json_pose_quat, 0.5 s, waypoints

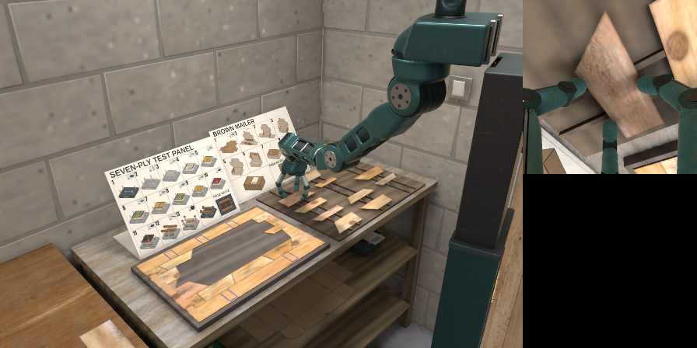R 559 -263 36, 0 0 -100, -28 96 0, 64, tips 0 -38 152, 37 21 152, -34 20 152. Base. Camera -193 1074 867, 50 -75 -44, -84 -55 -3
{"arm": {"position": [0.559, -0.263, 0.036], "rotation": [0.001, -0.141, 0.990, 0.000], "gripper": 0.064, "thumb": [0.000, -0.038, 0.152], "index": [0.037, 0.021, 0.152], "middle": [-0.034, 0.020, 0.152]}, "base": [0.000, 0.000, 0.000]}

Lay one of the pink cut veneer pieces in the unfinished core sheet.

{"arm": {"position": [0.560, -0.263, 0.079], "gripper": 0.048, "thumb": [0.000, -0.037, 0.152], "index": [0.031, 0.018, 0.151], "middle": [-0.030, 0.017, 0.151]}}
